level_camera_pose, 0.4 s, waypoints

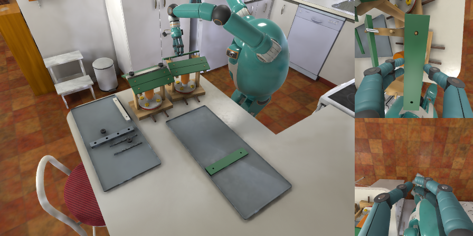R 122 557 1731, 0 100 0, 80 0 60, 3, tips 0 -11 145, 12 10 147, -12 10 146. L 2 651 1240, 10 91 -41, -31 42 85, 39, tips 0 29 145, 12 -27 147, -12 -28 146. Base. Camera 874, 0 69 72, 100 0 0
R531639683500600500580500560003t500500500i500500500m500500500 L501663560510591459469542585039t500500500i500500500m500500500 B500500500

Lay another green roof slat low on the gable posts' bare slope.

R531639683500600500580500560004 L500663560508591459469541586024t500493498i500506499m500505499
